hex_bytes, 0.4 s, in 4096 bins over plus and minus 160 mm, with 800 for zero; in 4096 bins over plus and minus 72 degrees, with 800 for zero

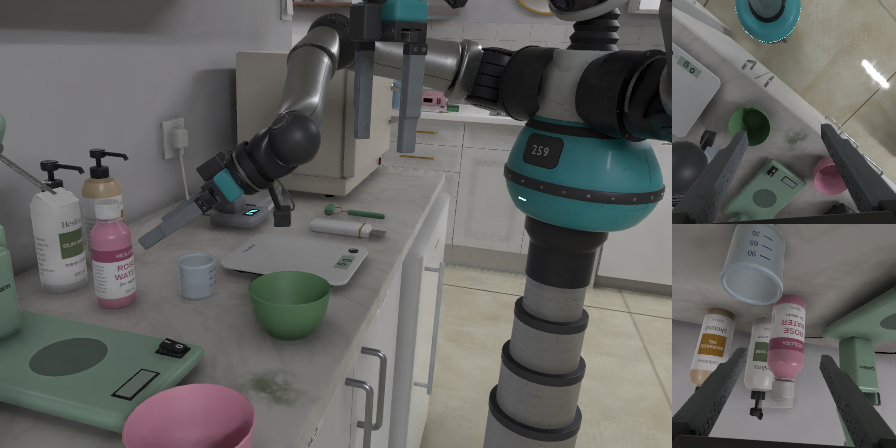R -236 257 729, -81 58 3, -4 1 -100, 80. L 56 97 615, 0 100 0, 47 0 -88, 80. Camera 1272, 1 32 95, 100 -3 0

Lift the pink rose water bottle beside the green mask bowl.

8188138477FF7FA80E000800800800800800800000
